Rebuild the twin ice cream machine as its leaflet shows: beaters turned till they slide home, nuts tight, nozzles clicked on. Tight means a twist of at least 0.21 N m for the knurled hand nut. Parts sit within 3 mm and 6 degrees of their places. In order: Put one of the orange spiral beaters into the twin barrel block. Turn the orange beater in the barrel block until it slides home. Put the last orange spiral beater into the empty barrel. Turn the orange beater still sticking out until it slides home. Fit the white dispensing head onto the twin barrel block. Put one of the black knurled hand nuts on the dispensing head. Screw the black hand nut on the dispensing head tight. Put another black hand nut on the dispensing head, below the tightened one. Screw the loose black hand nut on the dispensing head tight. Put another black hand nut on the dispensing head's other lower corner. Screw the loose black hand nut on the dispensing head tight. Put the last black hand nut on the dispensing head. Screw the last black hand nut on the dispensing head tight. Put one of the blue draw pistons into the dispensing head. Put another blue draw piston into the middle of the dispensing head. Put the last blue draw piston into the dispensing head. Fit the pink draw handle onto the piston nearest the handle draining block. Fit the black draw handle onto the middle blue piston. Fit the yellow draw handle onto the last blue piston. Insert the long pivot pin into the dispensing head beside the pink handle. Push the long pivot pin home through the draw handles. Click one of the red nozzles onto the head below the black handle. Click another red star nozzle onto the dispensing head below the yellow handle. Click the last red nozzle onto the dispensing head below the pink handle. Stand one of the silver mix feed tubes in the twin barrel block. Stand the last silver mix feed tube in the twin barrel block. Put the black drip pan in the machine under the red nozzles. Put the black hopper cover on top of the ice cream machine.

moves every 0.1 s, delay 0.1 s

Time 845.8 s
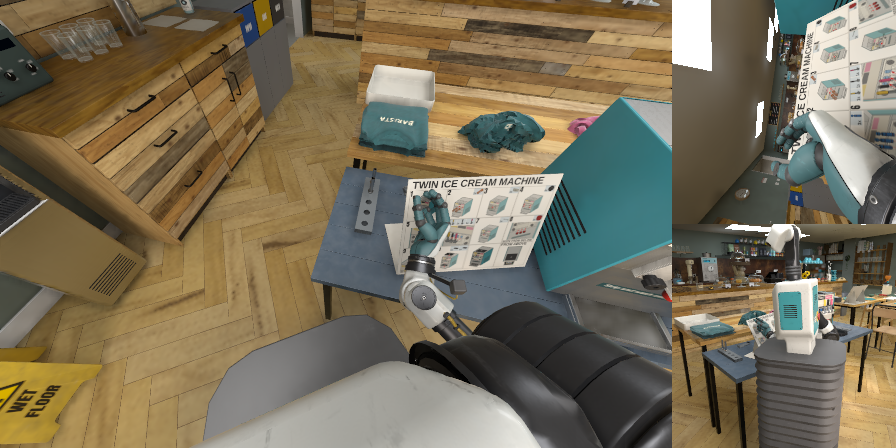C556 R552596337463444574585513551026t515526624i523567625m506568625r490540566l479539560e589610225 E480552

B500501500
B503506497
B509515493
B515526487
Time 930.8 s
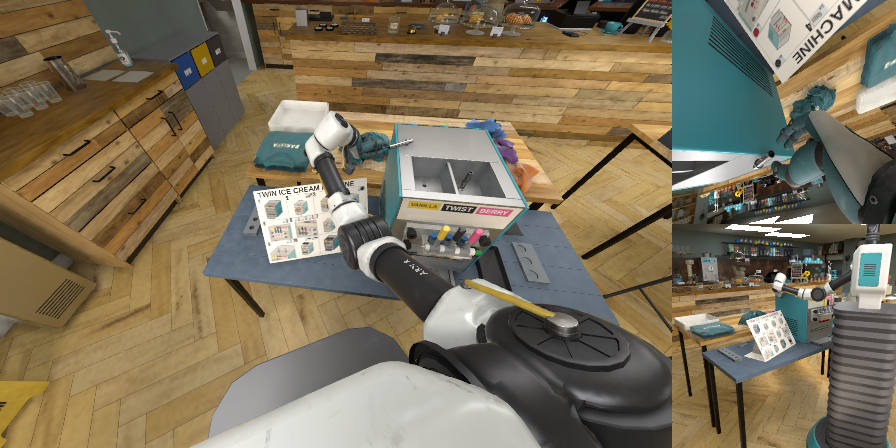C552 R536604413593504536477585548026t515526624i524567625m506567625r490540565l479539560e513598313 E480552

R499501496499498493500
hold
hold
hold
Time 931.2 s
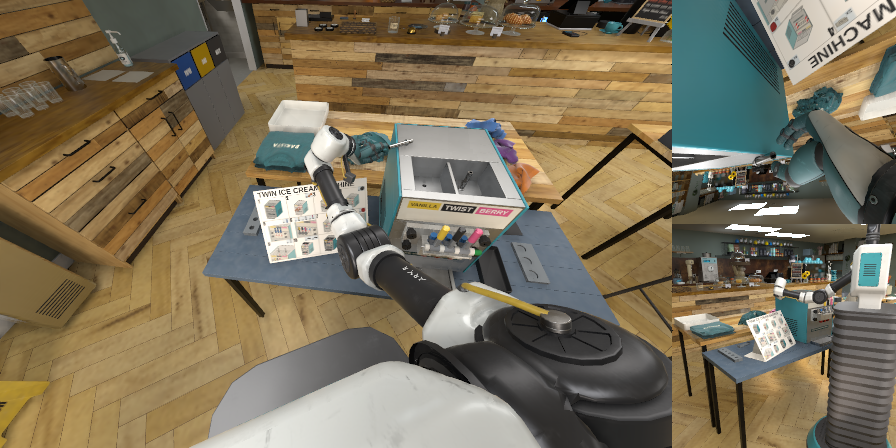C552 R535605412592497539483587547026t515526624i524567625m506567625r490540565l479539560e513600312 E480552

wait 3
R501498499
R504498499501499500500
R506498500
R508499501
R508498502
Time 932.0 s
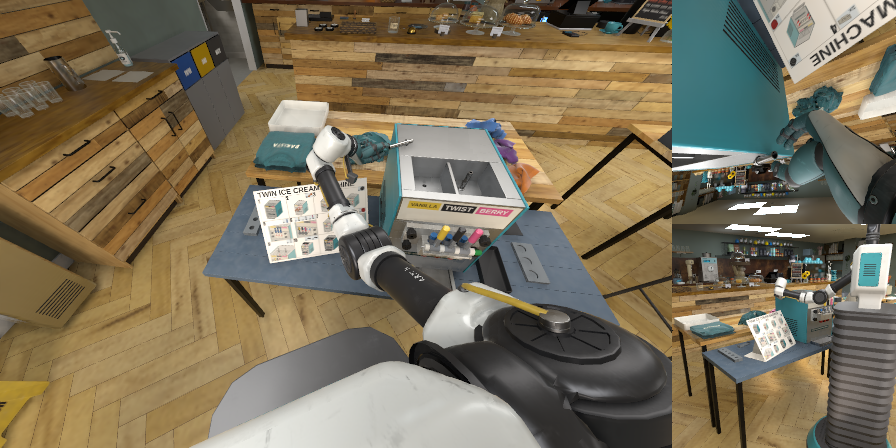C552 R537605413592497539483586547026t515526624i524567625m506567625r490540565l479539560e514601312 E480552

R507498502
R507497501
R507498501
R507498502
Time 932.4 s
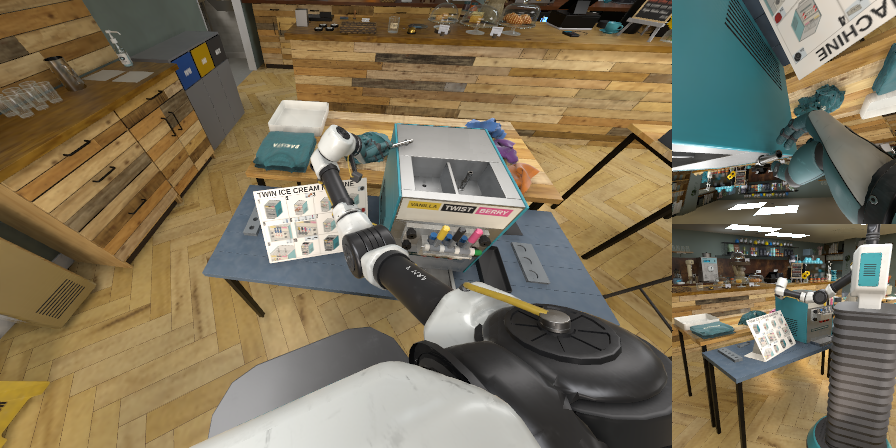C552 R541605414592497539483586547026t515526624i524567625m506567625r490540565l479539560e516600313 E480552

R506498502
R505497501
R504498500
hold
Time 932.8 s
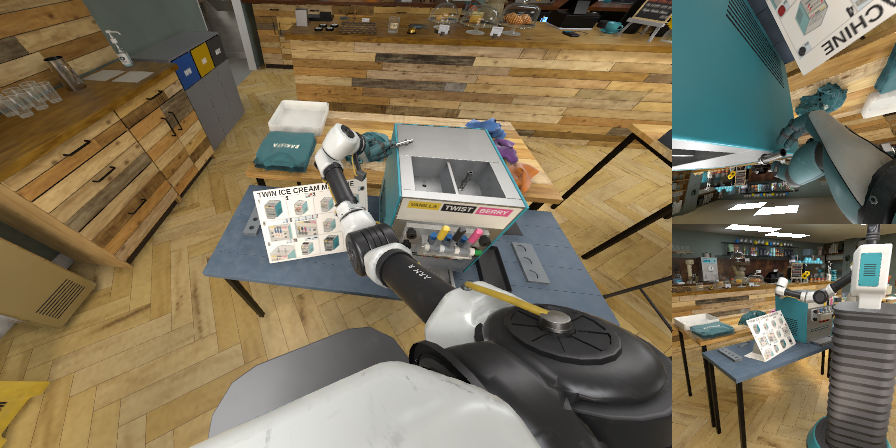C552 R543605415592497539483586547026t515526624i524567625m506567625r490540565l479539560e518600313 E480552

hold
hold
Rt500504500i500496500m500495500
hold
Rt500504500i500496500m500495500
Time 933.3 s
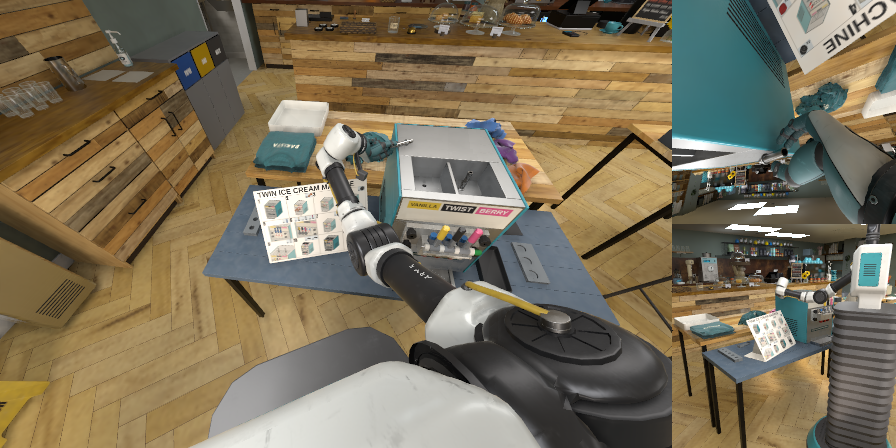C552 R544605415592497539483586547022t515528624i524565625m506565625r490540565l479539560e518600314 E480552

Rt500504500i500496500m500495500
Ri500496500m500495500
Rt500504500i500496500m500495500
Rt500504500i500496500m500495500
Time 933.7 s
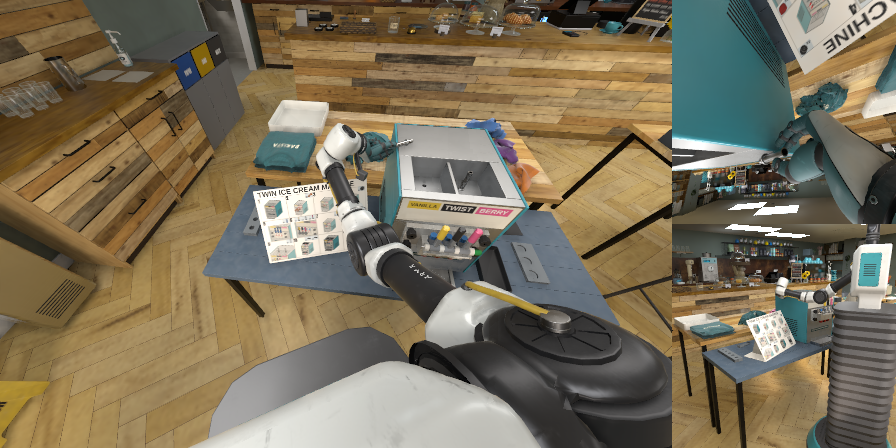C552 R544605415592497539483586547012t515532624i524560625m506559625r490540565l479539560e518600314 E480552

Rt500504500i500495500m500495500
Rt500499500i500495500m500500499
Ri500495500
Rt500506498i499499499m500496498
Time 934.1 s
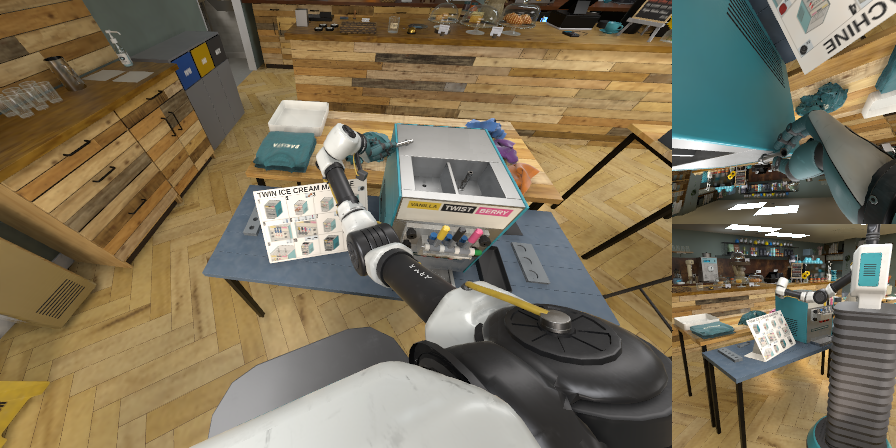C552 R544605415592497539483586547009t515533625i524556626m506557626r490540565l479539560e518600313 E480552

Rt501512497i499499499m500494499r500501498l500501498
Rt501508498i499501499m500496499r500500497l501500497
Rt500508498i500498499m500496498l501500497
Ri499496499m499495498r500500497l501500497
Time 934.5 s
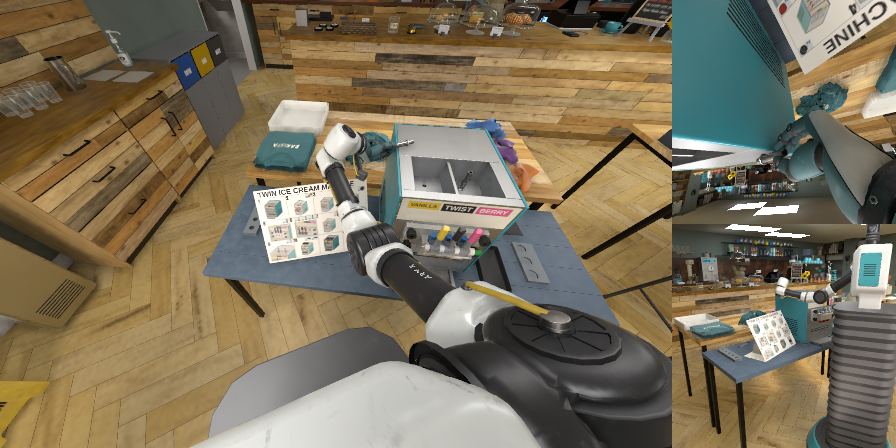C552 R544605415592497539483586547007t516535624i524557625m506556626r491540563l479539557e518600313 E480552

Rt500508498r500500497
Rm500494498l500500498
Rr499500497l500500498
Rt500510497i499496498m500494497l500500498
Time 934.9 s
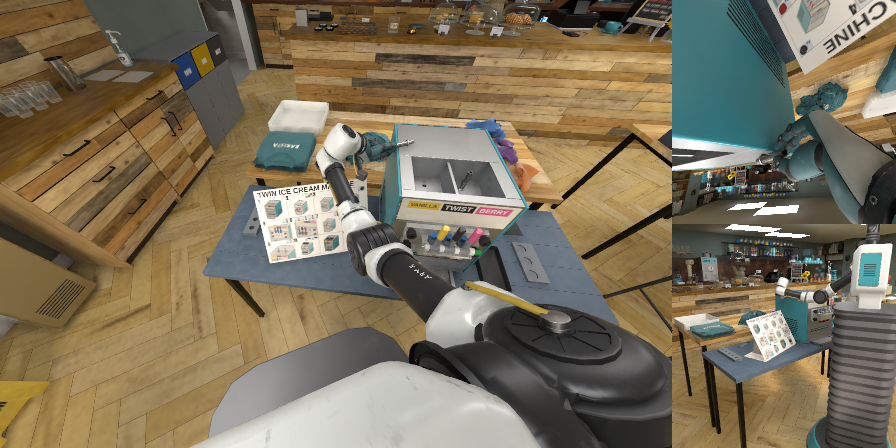C552 R543605415592497539483586547006t516535624i523556626m506556626r491540560l479539555e518600313 E480552

Rr500501498l500501498
R499497498r500501498
R499495498l500501499
R499492499500500501500r500501499l500501499
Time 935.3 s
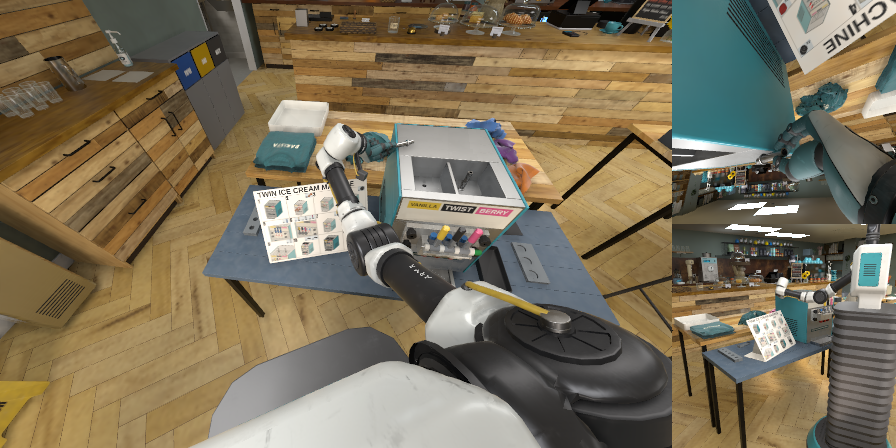C552 R543605415592497539483586547006t516535624i523556625m506555626r490541557l479540552e518600313 E480552

R500488499499500503500l500501499
R501484499497500508500
R501479499495500513500r499501499l500501499
R502476499493500517500
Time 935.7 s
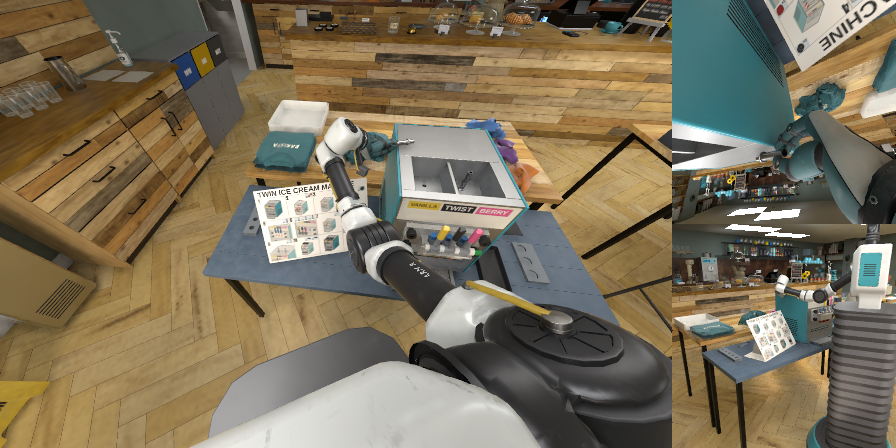C552 R544601415592504539477586545006t516535624i523556625m506555625r490542557l478541551e518597316 E480552

R503476500492500518500t500513496m499493496r500502499
R505476500492500519500t500514495i499495498m499492496
R506478501492500519500t500515495r500501500
R507479501492500519500i499494498
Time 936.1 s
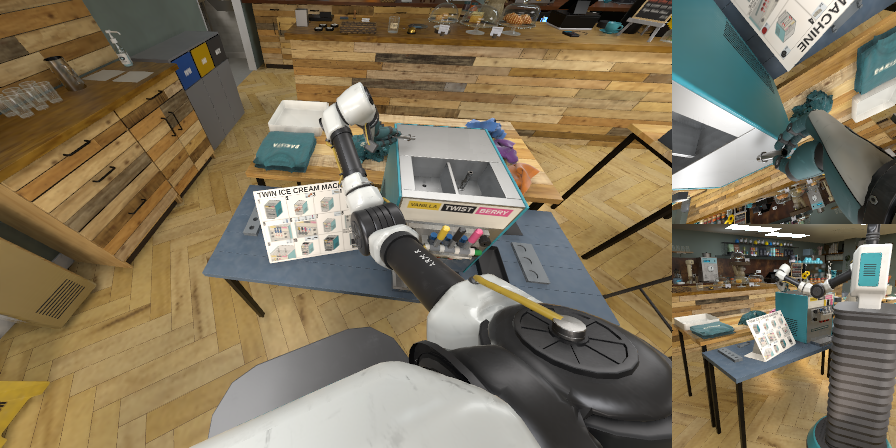C552 R545593416587531538456582536005t516535624i523556625m506555625r490543556l478542551e521587323 E480552

R508479501493500518500t499513495m500492496
R508479500494502518500
R508481500494504519500
R507483499495506519500t499511497i499495499m500493497
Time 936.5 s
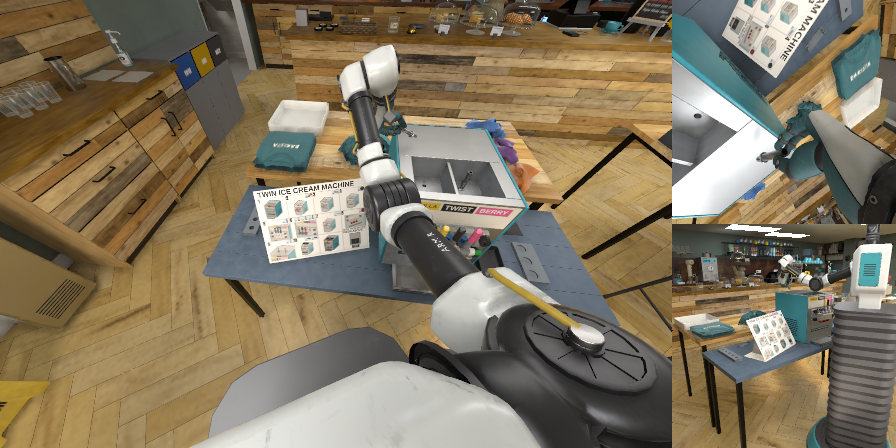C552 R548587416577555532436572529005t516535624i523556625m506555625r490543556l478542551e527576329 E480552

R507484498497507518500t499510497i500496499
R506486497499510517500
R506489496500512516500
R504491496501513515500i499497499
